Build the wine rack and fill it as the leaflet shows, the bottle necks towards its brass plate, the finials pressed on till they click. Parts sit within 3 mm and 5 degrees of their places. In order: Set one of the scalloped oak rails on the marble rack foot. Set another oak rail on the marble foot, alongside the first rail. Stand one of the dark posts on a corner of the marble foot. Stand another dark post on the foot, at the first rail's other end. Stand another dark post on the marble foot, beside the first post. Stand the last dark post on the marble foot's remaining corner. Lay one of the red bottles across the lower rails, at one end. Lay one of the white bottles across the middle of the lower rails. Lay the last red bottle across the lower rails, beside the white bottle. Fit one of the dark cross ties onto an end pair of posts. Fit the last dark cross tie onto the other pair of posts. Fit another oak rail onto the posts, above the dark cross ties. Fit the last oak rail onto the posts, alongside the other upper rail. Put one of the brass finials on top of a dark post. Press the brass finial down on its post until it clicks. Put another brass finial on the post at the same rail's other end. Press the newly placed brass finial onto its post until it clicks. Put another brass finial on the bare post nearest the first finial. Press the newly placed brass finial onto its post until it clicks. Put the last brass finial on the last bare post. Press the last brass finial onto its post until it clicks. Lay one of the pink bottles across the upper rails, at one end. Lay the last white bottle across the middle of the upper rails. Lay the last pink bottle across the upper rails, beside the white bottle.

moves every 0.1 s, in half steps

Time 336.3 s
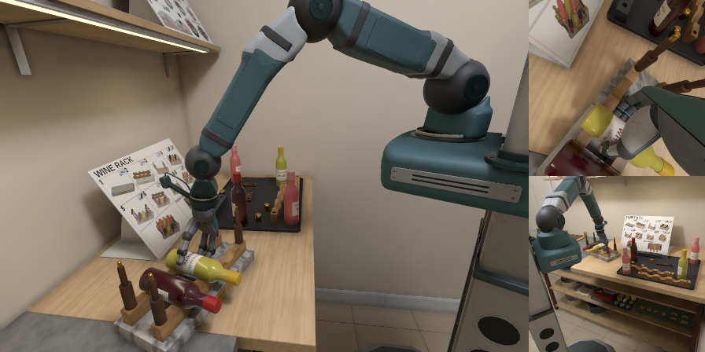C520 R453596377462576447533565569048t514515624i521577625m504578626e525471389

Rt500496500i500504500m500505500
Ri500503500
Ri500501500m500501500
Rt501500500
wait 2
R501496502t500501500
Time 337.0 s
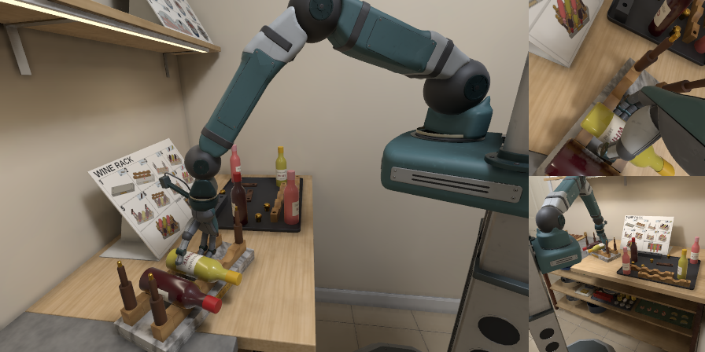C520 R453596377462576447534565569055t515512624i521581625m504582626e525471389

R503488505500502500500
R504482507
R506480510
R502482507
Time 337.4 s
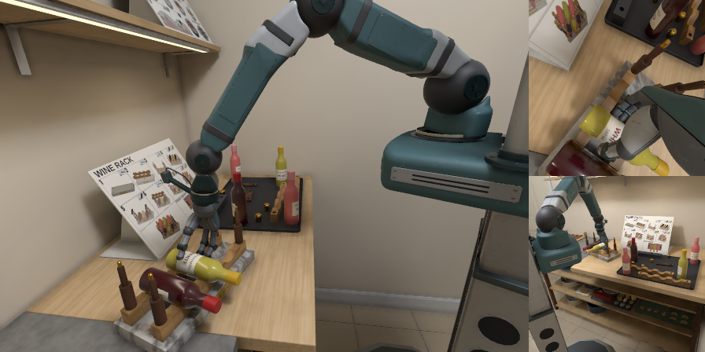C520 R454593378462576447534565568054t515512624i521581625m504582626e526468390

R501492504
hold
hold
hold
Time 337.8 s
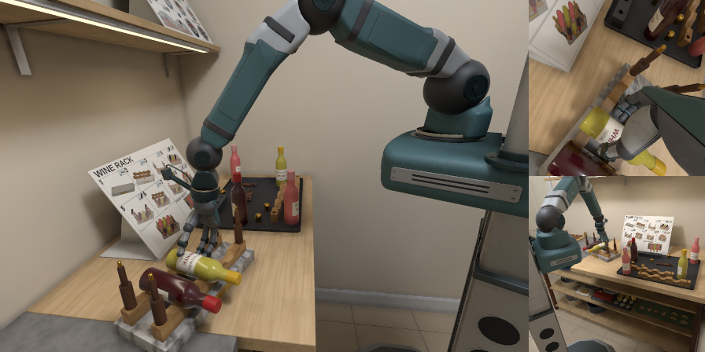C520 R454592379462576447534565568054t515512624i521581625m504582626e526468390

R500468500
R500436500
R501410502500498502500
R502404507501492502500
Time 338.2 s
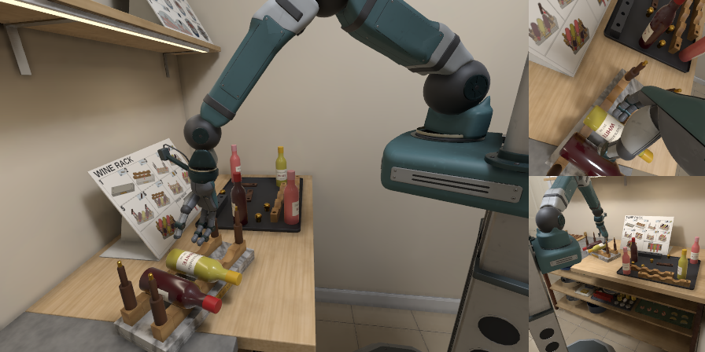C520 R454578379461575447533565569054t515512624i521581625m504582626e531460391

R506416518502482507500
R506436526503472511500
R509462531505466514500
R509482531507464514500
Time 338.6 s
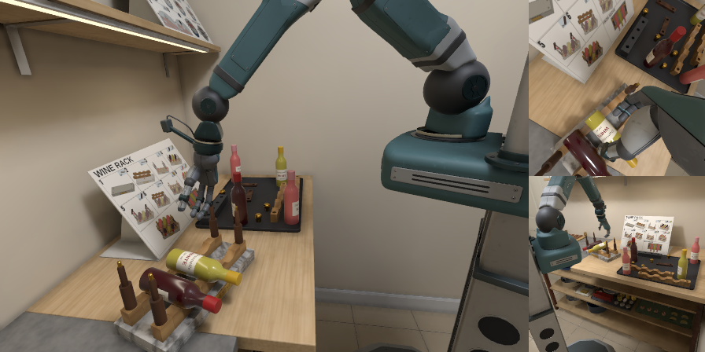C520 R456566385467574442512564576054t515512624i521581625m504582626e538450394

R509492531509464513500
R506494533511466513500
R508494533511466515500
R508494533512466516500
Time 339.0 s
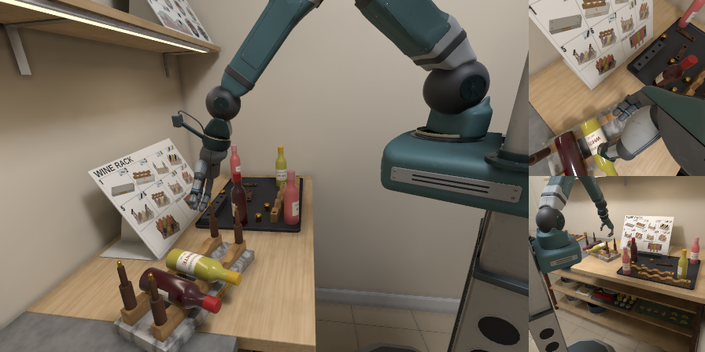C520 R458565391474576440486558580054t515512624i521581625m504582626e541447398

R509494531513466514500
R509494531515466512500
R509492531515468512500
R509492529517468513500
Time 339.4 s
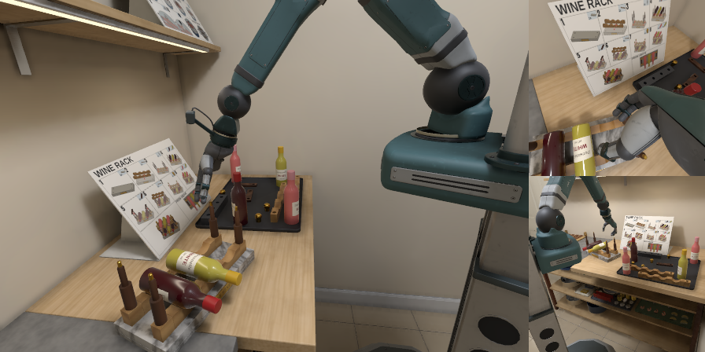C520 R460563398481580444461547579054t515512624i521581625m504582626e544445401

R509494529517468513500
R507494529519468513500
R507494529520468511500
R509492529520470511500
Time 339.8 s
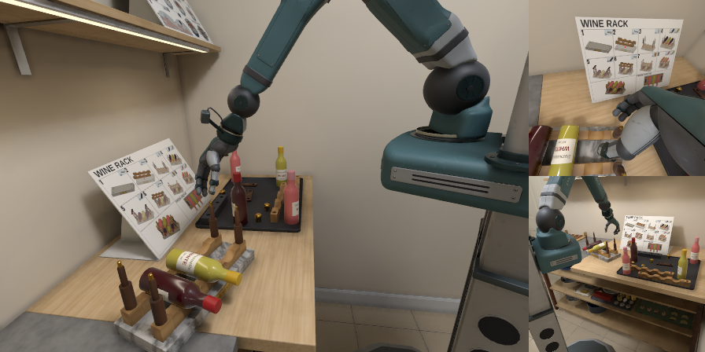C520 R462562404487587452439531573054t515512624i521581625m504582626e546443403

R509492529522470512500
R510492527522470510500
R510494527522470510500
R510494527524472510500
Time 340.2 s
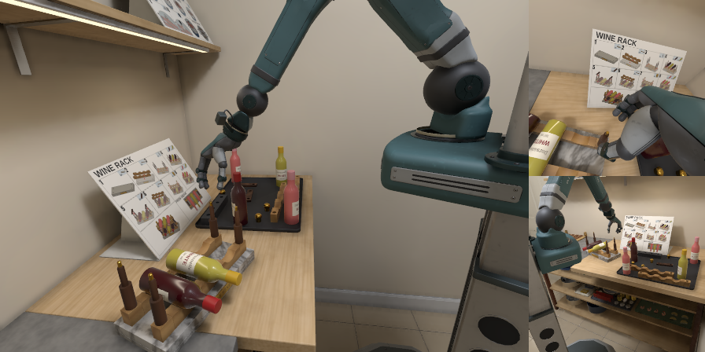C520 R464561410489593464423515562054t515512624i521581625m504582626e548441405

R510494527525472508500
R510494525525472508500
R508494525527472509500
R508494525527474509500
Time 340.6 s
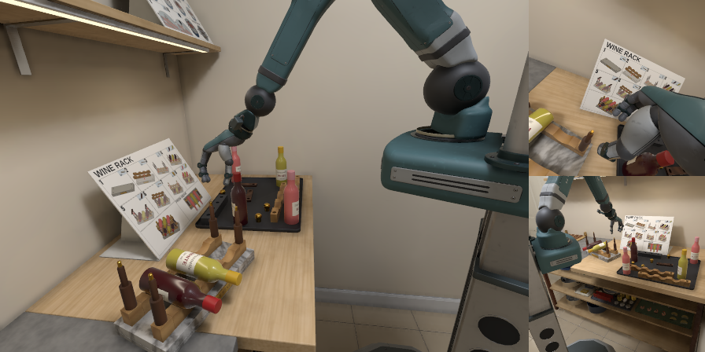C520 R466560416489597480411499546054t515512624i521581625m504582626e550440406

R510496525527474507500
R510494525529474507500
R510494525529474507500
R510494525529476507500
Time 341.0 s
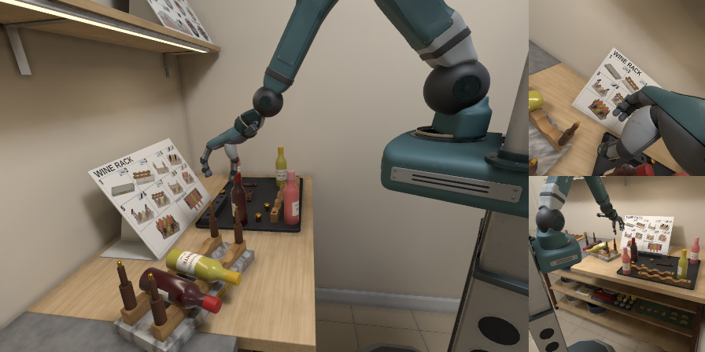C520 R467559422485599499405486527054t515512624i521581625m504582626e552438408

R510496525530476506500
R510496525531478506500
R511496523531478506500
R511496523531478506500
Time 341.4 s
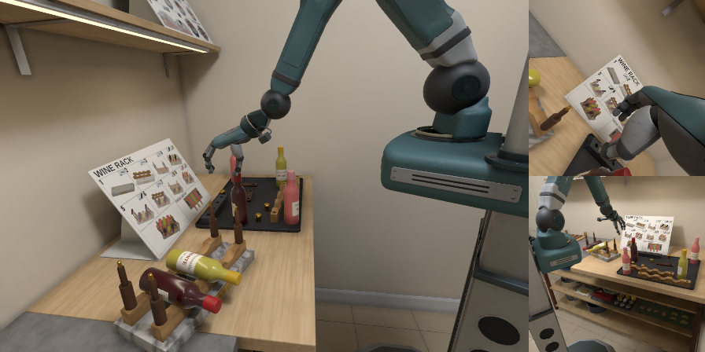C520 R469558428480596518403478506054t515512624i521581625m504582626e553438409

R511498523532480504500
R510498525532480504500
R510498525534480505500
R512496526534482503500
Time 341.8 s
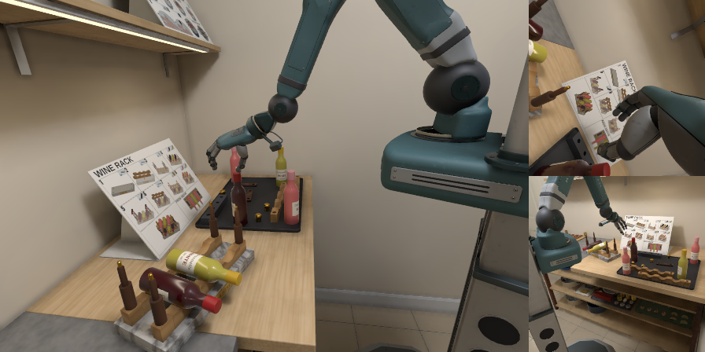C520 R471557433473589538404476486054t515512624i521581625m504582626e553438410

R512496526534482503500
R510498525534482503500
R510500525536484503500
R510500525536484503500
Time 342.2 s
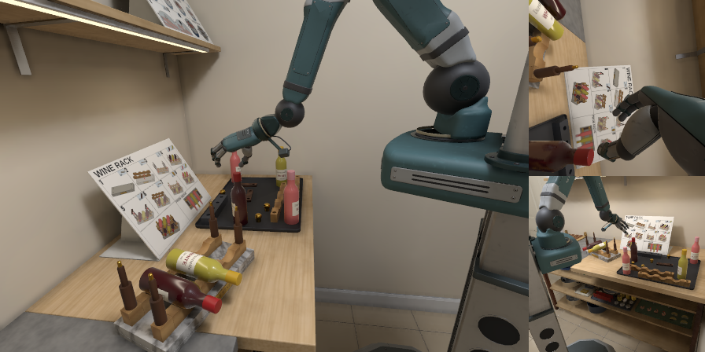C520 R473556439465576555407480469054t515512624i521581625m504582626e553439411

R512498526536486503500
R510498525537486501500
R510500525537488501500
R510502527537488501500
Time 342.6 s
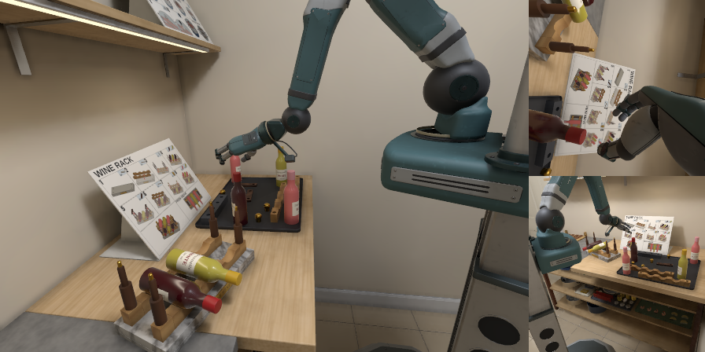C520 R475555445458559569411490455054t515512624i521581625m504582626e551441413

R511510528537490501500
R510524525535492501500
R506538516525494500500
R504546509513498499500
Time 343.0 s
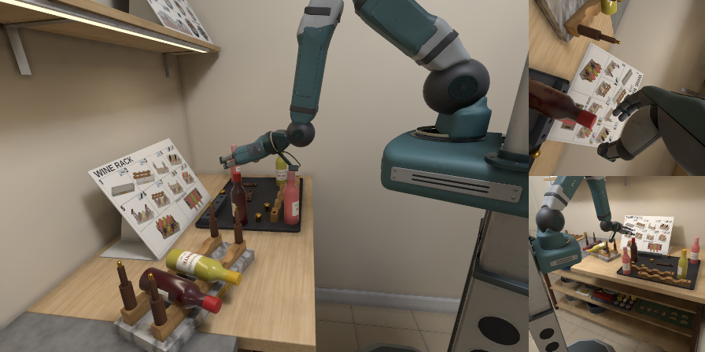C520 R476560449454543578414500449054t515512624i521581625m504582626e545447417

R503532505
hold
hold
R500500498500500500500
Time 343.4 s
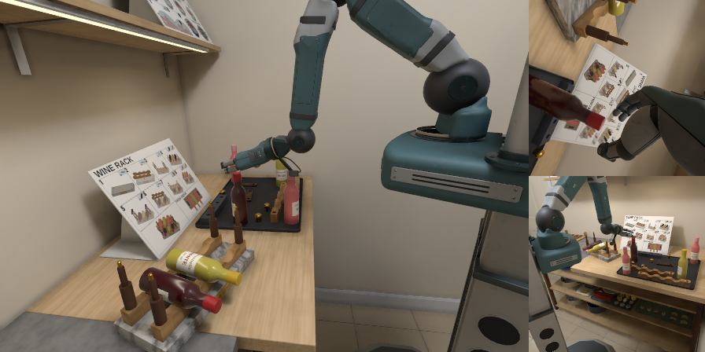C520 R477563449454542578414500449054t515512624i521581625m504582626e542451419

R498504500t500496500i500505500m500504499
R500528500
R500554502t500496500
R500574502
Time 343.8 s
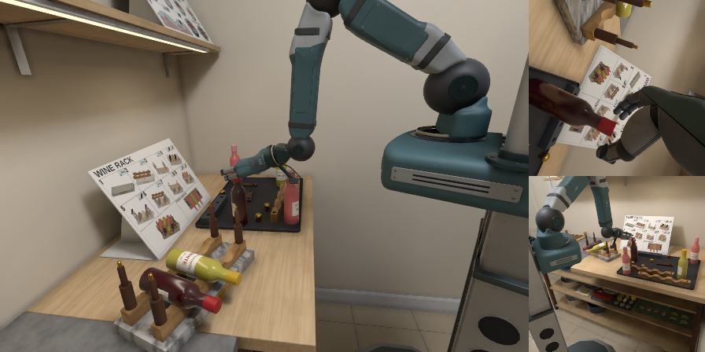C520 R476571450454542578414500449062t515509624i521585625m504585625e538455420

R500582502
R500584500
R500584498
R500584498
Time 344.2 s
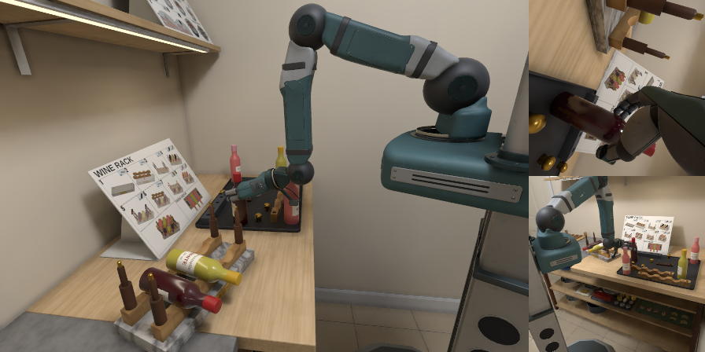C520 R476589450454542578414500449062t515508624i521585625m504586625e529472423

R500582498
R500566498
R500548498
R500526498
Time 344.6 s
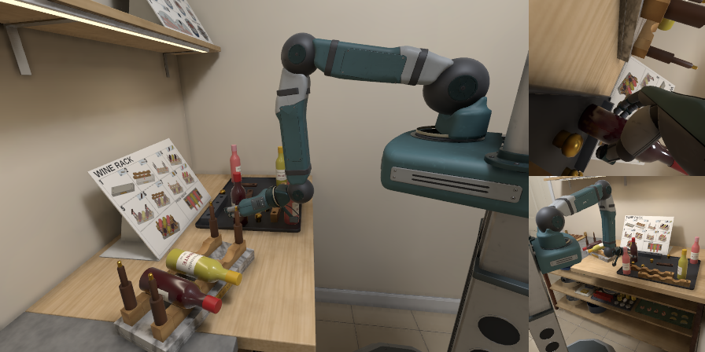C520 R477601450454542578414500449062t515508624i521585625m504586625e524486425

hold
hold
R500498500
Rt500507500i500493500m500494500
Rt500512500i500488500m500488500
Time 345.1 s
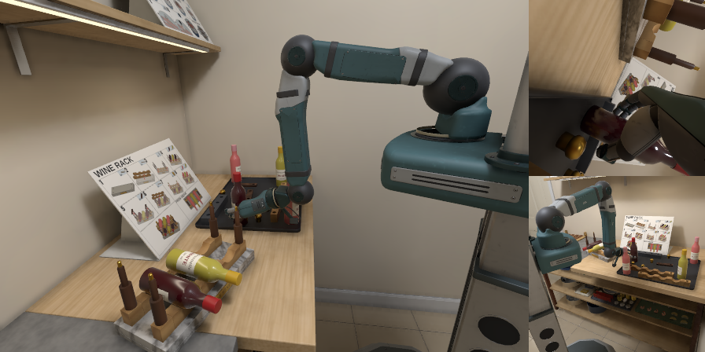C520 R476602450454542578414500449056t515511624i521582625m504583625e524487425

Rt500507500i500493500m500492500
Rt501510499i500494500m500498500
Rt502523495i499487498m501496499
Rt503537489i499477495m501490497
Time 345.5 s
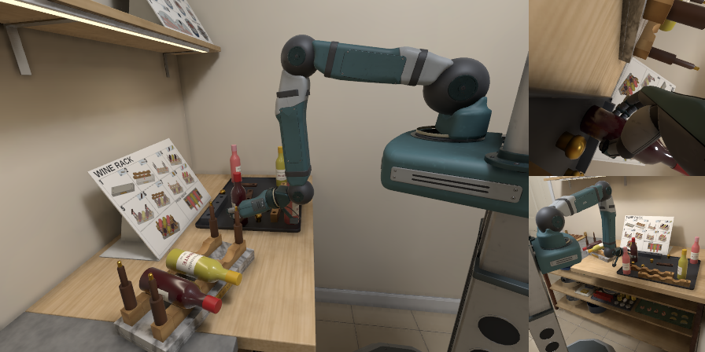C520 R477602450454542578414500449044t515518624i521577625m504578625e524487425

Rt503538487i499475493m501488496
Rt504539486i499472492m500485496
Rt504538487
Rt503536488i500474493m500486497
Rt503532491i500477495m500488498
R500494500t502526493i500481496m500490498
R500470500498500501500t501522495i500484497m500491498
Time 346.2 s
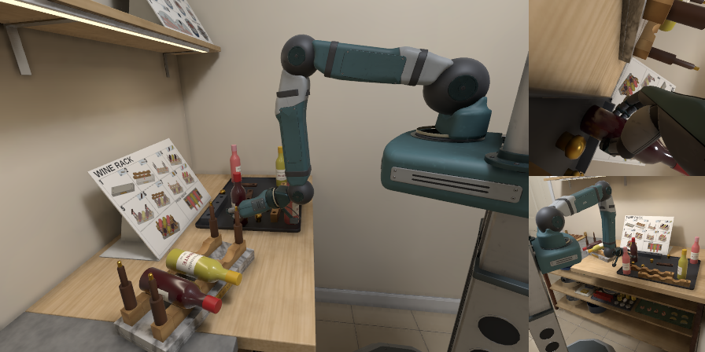C520 R477601450454543578414500449043t516519624i521577625m504577625e524487425

R499440498496502501500t500519496i500486498m500493498
R498426491485504500500t499517497i500487498
R498428485473508499500t499517497m500494499
R494444482465510499500t499520496i499486498
